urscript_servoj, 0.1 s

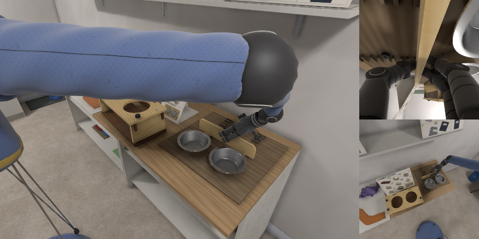R joints 91 60 -122 71 -39 47 -56, 818 -529 77, 9 66 -75, -99 16 2, 4, tips 0 -15 176, 15 12 178, -15 11 178. Torso joints 783. Base. Camera 55 -794 685, 68 48 -56, 57 -82 0
servoj([1.5822, 1.0484, -2.1291, 1.2432, -0.6772, 0.8191, -0.9723])
rq_move(249)
set_thumb([0.000, -0.015, 0.176])
set_index([0.015, 0.012, 0.178])
set_middle([-0.015, 0.011, 0.178])
set_torso([0.783])
set_base([0.000, 0.000, 0.0000])

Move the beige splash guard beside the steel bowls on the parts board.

servoj([1.5782, 1.0461, -2.1284, 1.2389, -0.6749, 0.8204, -0.9724])
rq_move(255)
set_thumb([0.000, 0.007, 0.164])
set_index([0.015, -0.007, 0.169])
set_middle([-0.015, -0.008, 0.169])
set_base([0.000, 0.000, -0.0001])
